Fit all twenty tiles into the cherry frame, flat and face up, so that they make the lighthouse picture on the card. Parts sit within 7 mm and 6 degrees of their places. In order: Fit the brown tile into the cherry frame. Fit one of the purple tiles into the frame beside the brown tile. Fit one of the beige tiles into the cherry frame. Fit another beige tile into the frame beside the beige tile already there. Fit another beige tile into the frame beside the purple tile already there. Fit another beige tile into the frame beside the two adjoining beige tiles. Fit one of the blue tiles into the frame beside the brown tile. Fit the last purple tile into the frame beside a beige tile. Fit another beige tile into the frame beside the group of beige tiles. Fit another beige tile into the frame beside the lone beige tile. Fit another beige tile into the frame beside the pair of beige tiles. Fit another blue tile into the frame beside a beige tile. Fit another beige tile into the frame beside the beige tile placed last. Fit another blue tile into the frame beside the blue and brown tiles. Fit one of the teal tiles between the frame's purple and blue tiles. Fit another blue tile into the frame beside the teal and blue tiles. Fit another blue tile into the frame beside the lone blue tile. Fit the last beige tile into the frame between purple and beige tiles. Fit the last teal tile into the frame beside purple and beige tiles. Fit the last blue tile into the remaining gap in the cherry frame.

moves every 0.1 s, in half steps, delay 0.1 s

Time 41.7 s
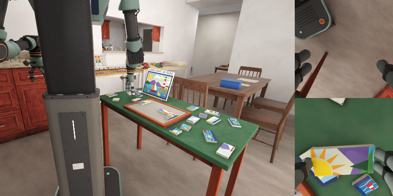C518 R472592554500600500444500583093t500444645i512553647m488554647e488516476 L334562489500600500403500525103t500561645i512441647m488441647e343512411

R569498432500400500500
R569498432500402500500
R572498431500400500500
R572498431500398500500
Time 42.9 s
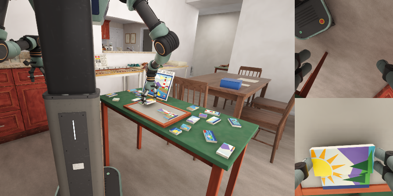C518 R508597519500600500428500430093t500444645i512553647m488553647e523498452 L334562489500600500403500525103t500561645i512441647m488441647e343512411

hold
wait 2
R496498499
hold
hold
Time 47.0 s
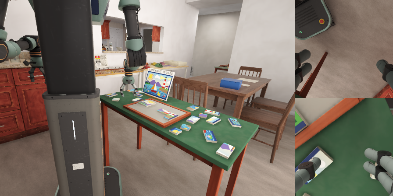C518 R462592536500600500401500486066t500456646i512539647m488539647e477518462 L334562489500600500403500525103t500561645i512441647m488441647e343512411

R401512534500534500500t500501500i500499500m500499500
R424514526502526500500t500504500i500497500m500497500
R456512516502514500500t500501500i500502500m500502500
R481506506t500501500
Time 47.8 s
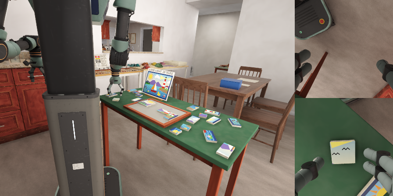C518 R441595544500600500400500509061t500460646i512539647m488539647e461517469 L334562489500600500403500525103t500561645i512441647m488441647e343512411

R502524498t500505500i500495500m500495500
R506544499t500505500i500495500m500495500
R506542499t500505500i500495500m500495500
R502526498t500505500i500495500m500495500
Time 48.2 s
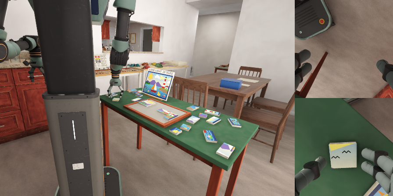C518 R442602544500600500400500509052t500465646i512534647m488534647e462517472 L334562489500600500403500525103t500561645i512441647m488441647e343512411

R501512496t500505500i500495500m500495500
Rt500505500i500495500m500495500
Rt500500499i500495500m500499500
Rt500503499i500498499m500498499
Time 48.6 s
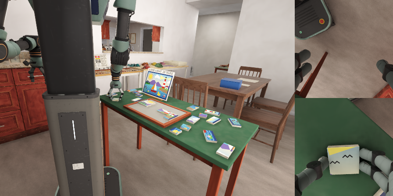C518 R442604544500600500400500509045t500469646i512531647m488531647e462517472 L334562489500600500403500525103t500561645i512441647m488441647e343512411

Rt500507498i500495499m500495499
Rt500511498i500494499m500493499
Ri500493499
R502498498t500509498
R502486498i500492499m500492499
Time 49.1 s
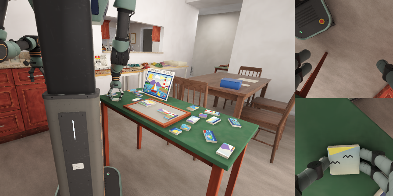C518 R442604544500600500400500509044t500470645i512531646m488531647e462517472 L334562489500600500403500525103t500561645i512441647m488441647e343512411

R504472497500504500500
R511458491500516500500
R526452485500532500500
R545456478500552500500
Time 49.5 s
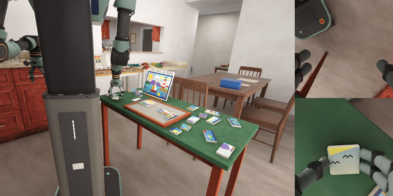C518 R444598543500600500402500517043t500470645i512531647m488531647e464518468 L334562490500600500403500525103t500561645i512441647m488441647e343512411

R562466470500570500500
R571480465500580500500
R571494465500578500500
R571500465498578500500
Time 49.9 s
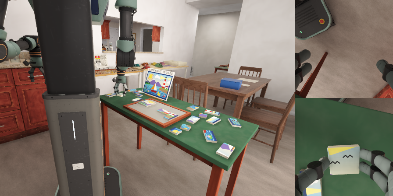C518 R457592537500600500423500564043t500470645i512531647m488530647e477518460 L334562489500600500403500525103t500561645i512441647m488441647e343512411

R571500467500576500500
R571498467500574500500
R569498465500572500500
R571498465500574500500
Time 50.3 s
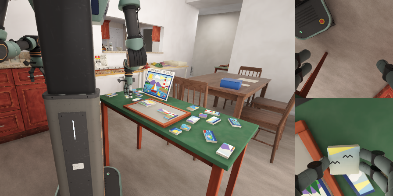C518 R472592529500600500469500595043t500470645i512531647m488530647e493514454 L334562489500600500403500525103t500561645i512441647m488441647e343512411

R569498467500572500500
R571500465500574500500
R569500467500570500500
R569498467500572500500
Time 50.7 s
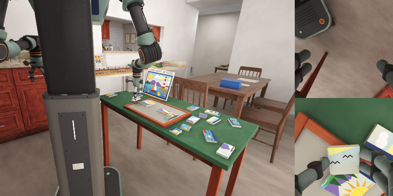C518 R487592522500600500523500597043t500470645i512531647m488530647e510506449 L334562489500600500403500525103t500561645i512441647m488441647e343512411

R569498467500572500500
R569498465500574500500
R569498465500574500500
R569500467500574500500
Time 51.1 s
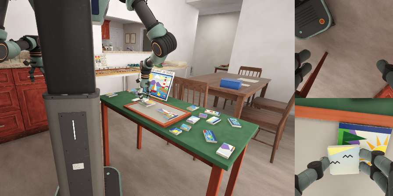C518 R502592515500600500570500571043t500470645i512531647m488530647e525495448 L334562489500600500403500525103t500561645i512441647m488441647e343512411

R571500465500576500500
R569498465500578500500
R569498465500580500500
R569498467500582498500
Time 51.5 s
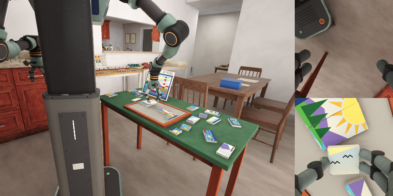C518 R517592507500600500598500522043t500470645i512531647m488530647e537481449 L334562489500600500403500525103t500561645i512441647m488441647e343512411

R569500465500586498500
R567508466500592500500
R565516468500596500500
R550518474500580500500
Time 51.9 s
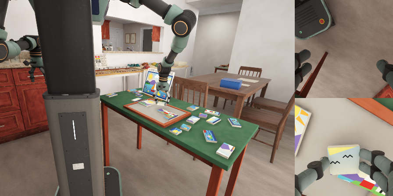C518 R533593500500600500590500456043t500470645i512531647m488530647e542473451 L334562489500600500403500525103t500561645i512441647m488441647e343512411

R530516484500552500500
R513510492500528498500
hold
hold
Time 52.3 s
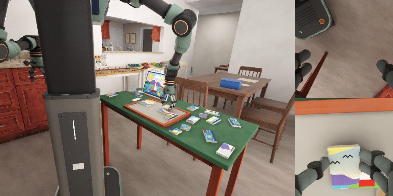C518 R539597497500600500570500428043t500470645i512531647m488530647e541474450 L334562489500600500403500525103t500561645i512441647m488441647e343512411

hold
R498512504
R495524505498500502500
R494520501
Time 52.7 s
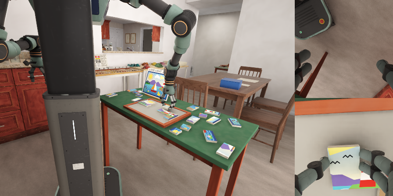C518 R538599498500600500570500428043t500470645i512531647m488530647e539478449 L334562489500600500403500525103t500561645i512441647m488441647e343512411

R494508497
hold
R498498498
hold
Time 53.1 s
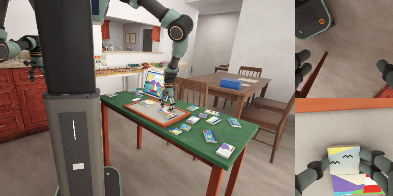C518 R537601498499600499570500428043t500470645i512531647m488530647e538480449 L334562489500600500403500525103t500561645i512441647m488441647e343512411

hold
Rt500506499i500494499m500494499
R500500498t500502500i500498500m500498500
Rt500499500i500501500m500501500
R498496500t500498500i500502500m500502500
R498484500t500497500i500504500m500504500
